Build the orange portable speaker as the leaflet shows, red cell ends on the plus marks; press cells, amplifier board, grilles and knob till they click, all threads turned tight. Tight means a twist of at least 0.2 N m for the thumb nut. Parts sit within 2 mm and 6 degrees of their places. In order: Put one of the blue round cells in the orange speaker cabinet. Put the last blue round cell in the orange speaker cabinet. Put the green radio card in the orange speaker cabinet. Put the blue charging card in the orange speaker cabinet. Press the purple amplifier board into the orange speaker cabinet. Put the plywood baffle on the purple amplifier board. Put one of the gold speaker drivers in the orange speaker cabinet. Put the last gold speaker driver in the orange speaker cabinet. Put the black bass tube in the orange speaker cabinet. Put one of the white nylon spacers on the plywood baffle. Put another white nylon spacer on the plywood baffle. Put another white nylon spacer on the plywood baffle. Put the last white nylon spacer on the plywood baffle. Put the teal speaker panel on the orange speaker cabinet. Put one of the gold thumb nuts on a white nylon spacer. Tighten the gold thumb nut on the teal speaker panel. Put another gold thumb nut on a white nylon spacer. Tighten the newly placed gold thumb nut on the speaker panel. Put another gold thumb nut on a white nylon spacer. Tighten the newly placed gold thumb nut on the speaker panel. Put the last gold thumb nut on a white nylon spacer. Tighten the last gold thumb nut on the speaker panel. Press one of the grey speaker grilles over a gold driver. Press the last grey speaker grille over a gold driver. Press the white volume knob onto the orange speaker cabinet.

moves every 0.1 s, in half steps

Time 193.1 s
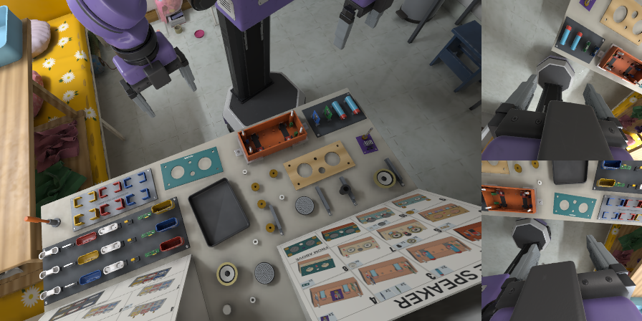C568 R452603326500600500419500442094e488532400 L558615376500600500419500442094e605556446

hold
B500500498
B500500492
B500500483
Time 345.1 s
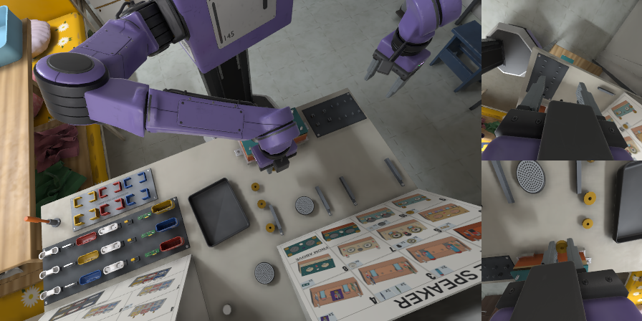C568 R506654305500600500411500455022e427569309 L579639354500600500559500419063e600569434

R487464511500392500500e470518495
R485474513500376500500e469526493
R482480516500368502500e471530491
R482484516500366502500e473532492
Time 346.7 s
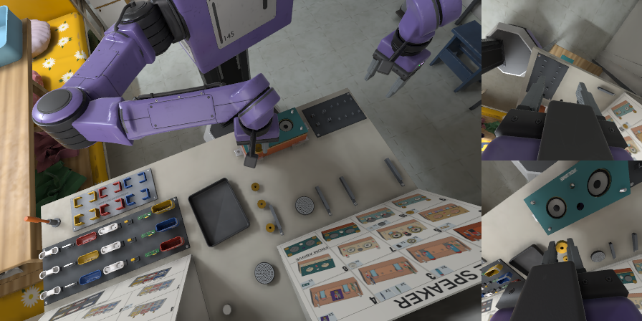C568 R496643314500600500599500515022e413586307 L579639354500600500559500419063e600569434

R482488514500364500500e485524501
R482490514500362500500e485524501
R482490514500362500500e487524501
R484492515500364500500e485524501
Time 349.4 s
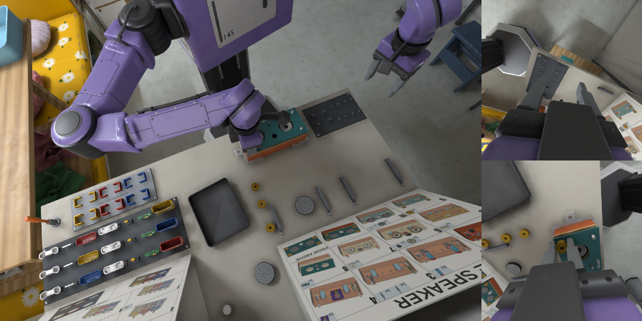C568 R490653319500600500474500597022e407600307 L579639354500600500559500419063e601568434

hold
R500500500500548500500
R500500500500598500500e500486498
R500500500500640500500
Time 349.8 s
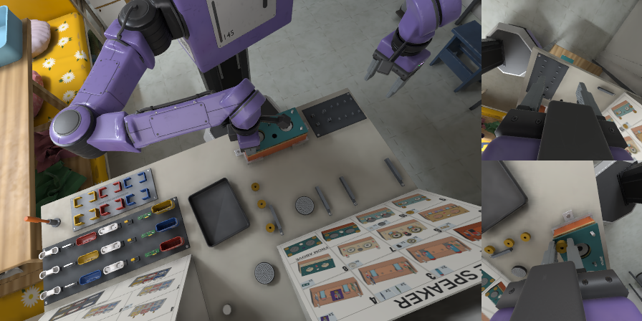C568 R490653319500600500493500600022e407599307 L579639354500600500559500419063e600568434

R500500500500656500500e500480500
R500500500500662500500
R500500500500664500500
R500500500500664500500e502476500
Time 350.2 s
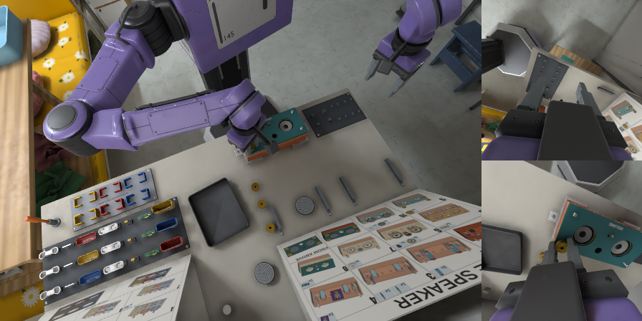C568 R490653319500600500570500571022e407596307 L579639354500600500559500419063e600569434

R500500500500664500500
R500500500500664500500
R500500500500664500500e500478502
R500500500500666500500
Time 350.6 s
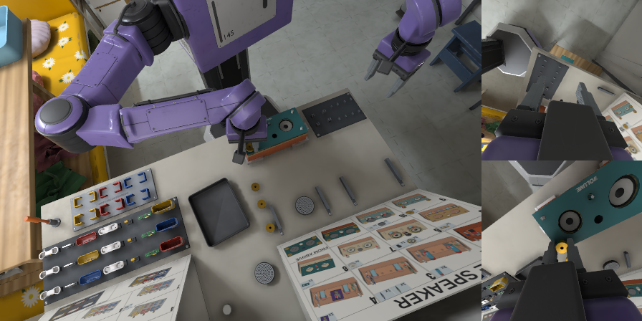C568 R490653319500600500600500491022e407591307 L579639354500600500559500419063e600569434

R500500500500666500500
R500500500500666500500e502476502
R500500500500666500500
R500500500500664500500
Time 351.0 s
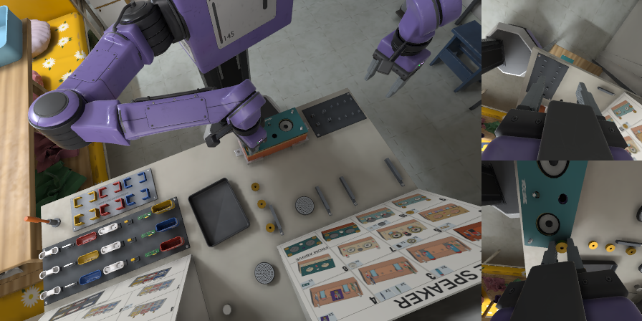C568 R490653319500600500555500417022e408588308 L579639354500600500559500419063e600569434

R500500500500664500500e503476503
R500500500500664500500
R500500500500666500500
R500500500500666500500e505470505
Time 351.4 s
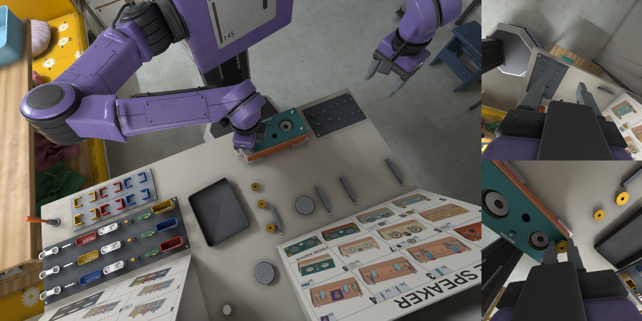C568 R490653319500600500471500404022e408583309 L579639354500600500559500419063e600569434

R500500500500666500500
R500500500500666500500e503468507
R500500500500666500500
R500500500500666500500e508466508
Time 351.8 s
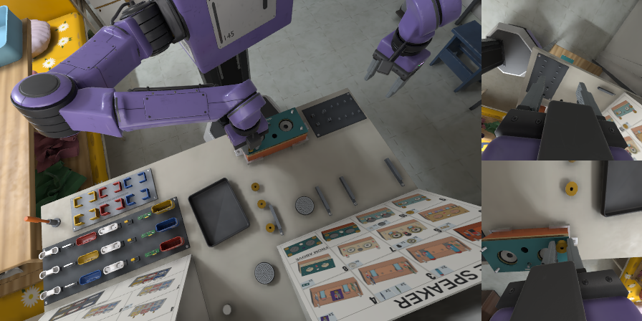C568 R490653319500600500407500463022e409578310 L579639354500600500559500419063e600569434

R500500500500664500500
R500500500500664500500e510464510
R500500500500656500500
R500500500500616500500
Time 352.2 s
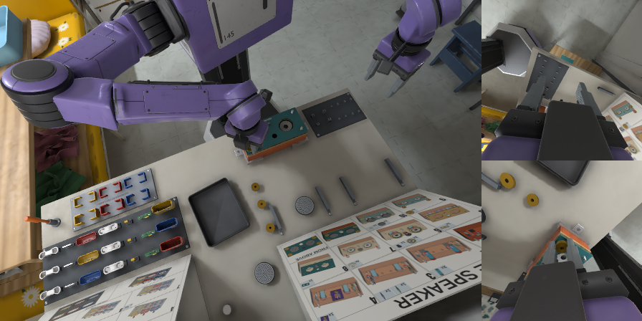C568 R490653319500600500412500548022e411572311 L579639354500600500559500419063e600569434

R500500500500568500500
R500500500500530500500
hold
hold
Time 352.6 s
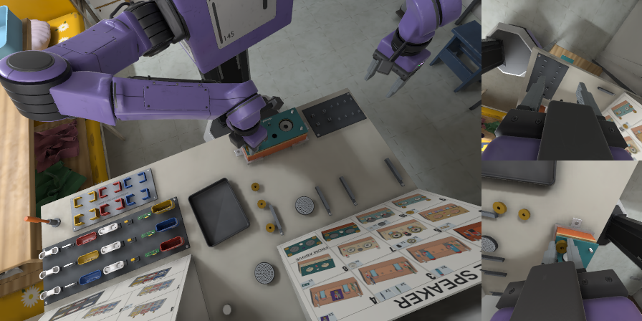C568 R490653319500600500430500571022e412569312 L579639354500600500559500419063e600569434

R500500500500502500500
hold
hold
R500500500500450500511
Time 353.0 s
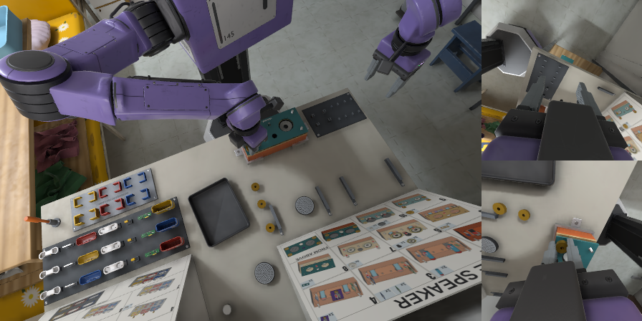C568 R490653319500600500430500572022e412569312 L579639354500600500559500419063e600569434

R500500500500400500500
R500500500500360500500e488534489
R500500500500342500500
R498500500500336500500e484542488
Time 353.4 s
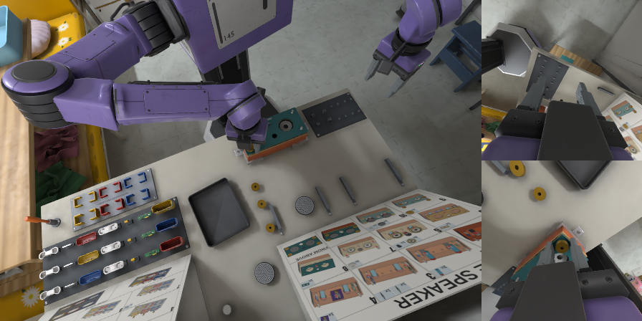C568 R490654319500600500400500508033e411573311 L579639354500600500559500419063e600569434

R498500500500334500500
R500500500500334500500e490542490
R500500500500334500500
R500500500500334500500
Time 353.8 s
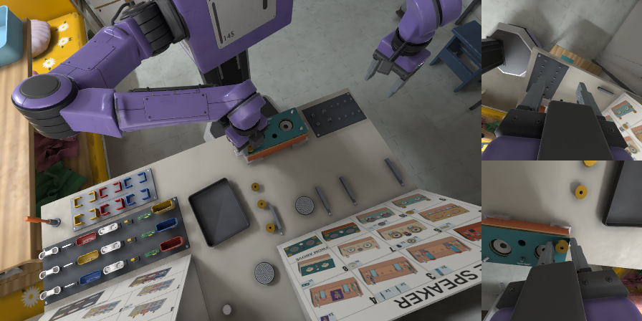C568 R490653319500600500431500427033e409579309 L579639354500600500559500419063e600569434

R500500500500334500500e495536493
R500500500500334500500
R500500500500334500500
R500500500500334500500e495532495
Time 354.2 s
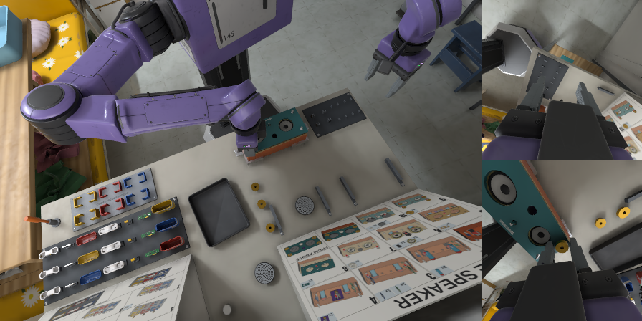C568 R490653319500600500514500401033e408584308 L579639354500600500559500419063e600569434

R500500500500332500500
R500500500500332500500
R500500500500332500500e495528497
R500500500500334500500
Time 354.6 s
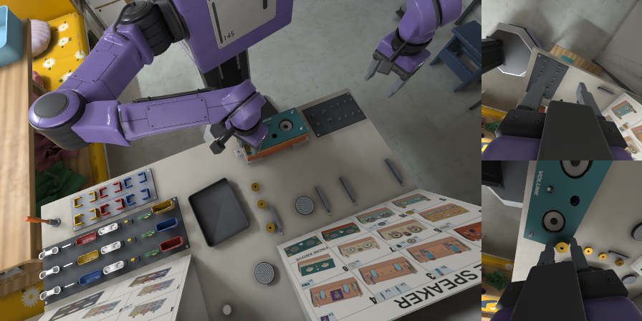C568 R490653319500600500586500450033e408588308 L579639354500600500559500419063e600569434

R500502500500334500500e497532497
R500500500500334500500
R500500500500334500500
R500500500500334500500e498528498
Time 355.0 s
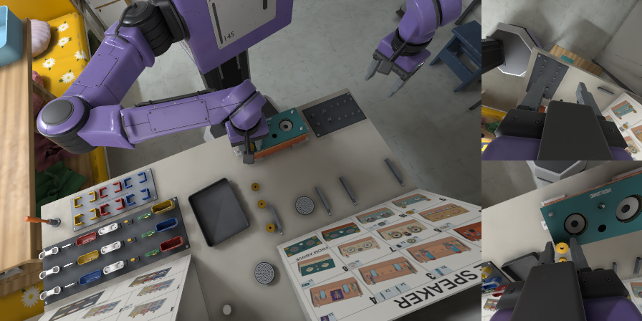C568 R490653319500600500593500536033e408593307 L579639354500600500559500419063e600569434

R500500500500334498500
R500500500500334498500
R498502500500340500500e498528500
R500500500500382500500
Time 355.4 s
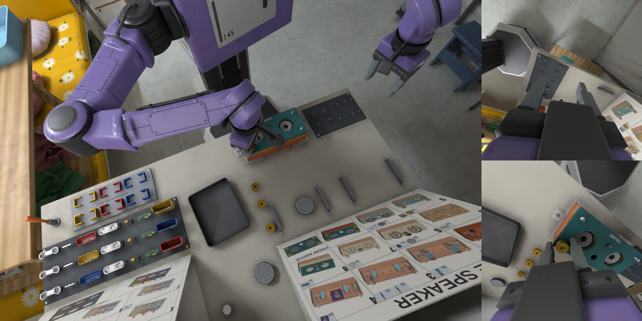C568 R490654319500600500532500595033e407596307 L579639354500600500559500419063e601568434

R500500500500440500467
R500498500500520500500
R500500500500588500500
R500500500500634500500e502478500
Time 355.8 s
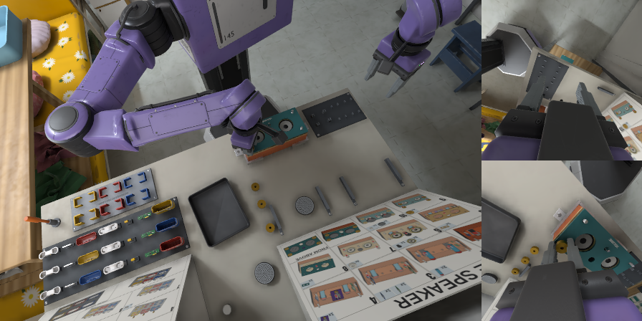C568 R490654319500600500541500591023e407597307 L579639354500600500559500419063e600569434

R500500500500656500500
R500500500500664500500e502482500
R500500500500666500500
R500500500500666500500
